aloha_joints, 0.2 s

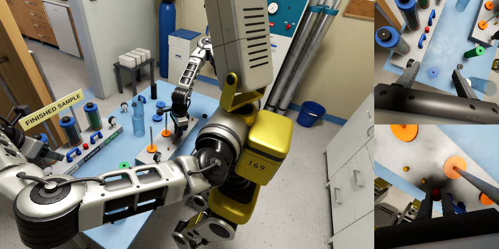R joints 108 29 -118 131 -90 66 47, 291 -88 79, 0 1 -100, 78 -63 -1, 19. L joints 119 58 -122 71 -47 80 -73, 511 341 224, 8 -46 -88, -98 -17 0, 72. Torso joints 439. Base. Camera -17 498 717, 31 -69 -66, -88 -47 8
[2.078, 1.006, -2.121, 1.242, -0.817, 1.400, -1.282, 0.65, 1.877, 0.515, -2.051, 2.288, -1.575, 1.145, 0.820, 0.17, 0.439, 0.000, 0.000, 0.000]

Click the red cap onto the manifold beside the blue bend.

[2.078, 1.006, -2.121, 1.242, -0.817, 1.400, -1.282, 0.65, 1.866, 0.511, -2.060, 2.283, -1.591, 1.139, 0.823, 0.00, 0.439, 0.000, 0.000, 0.000]
